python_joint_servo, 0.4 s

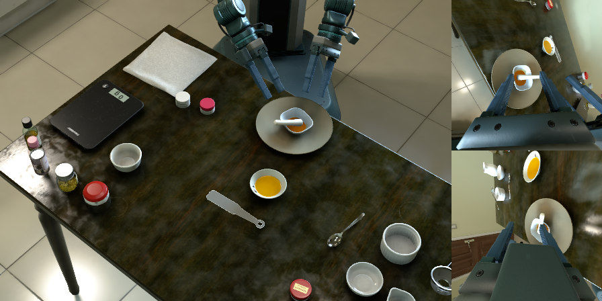R joints 8 46 59 40 -51 30, 715 -137 885, 69 42 -60, -45 -40 -80, 56. L joints -13 50 59 14 -44 -141, 704 -26 867, 66 -33 -67, 28 -72 63, 56. Torso joints 538. Camera 1956 -384 2186, -63 6 -78, 10 100 0
right.servo_j([0.132, 0.046, 0.059, 0.703, -0.894, 0.531])
right.gripper.move(0.056)
left.servo_j([-0.231, 0.050, 0.059, 0.251, -0.764, -2.461])
left.gripper.move(0.056)
torso.move(0.538)

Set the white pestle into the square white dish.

right.servo_j([0.128, 0.047, 0.060, 0.680, -0.903, 0.548])
left.servo_j([-0.232, 0.052, 0.061, 0.240, -0.781, -2.453])
torso.move(0.570)
